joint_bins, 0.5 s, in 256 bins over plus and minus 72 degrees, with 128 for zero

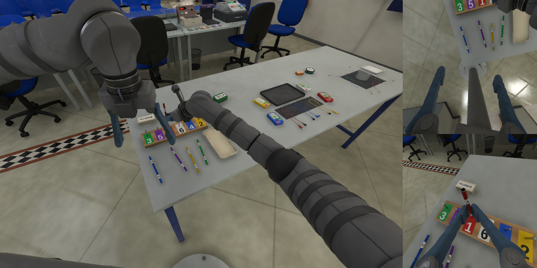R joints 58 -3 -61 62 69 -57 7, 669 223 105, 38 66 -65, 87 -50 0, 7. L joints 102 50 -81 129 -115 123 -133, 373 183 291, 0 0 -100, 16 -99 0, 124. Camera 99 8 626, 68 7 -73, 10 -100 0

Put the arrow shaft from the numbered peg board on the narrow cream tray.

133 129 130 132 131 120 134 0 128 128 128 128 128 128 128 255
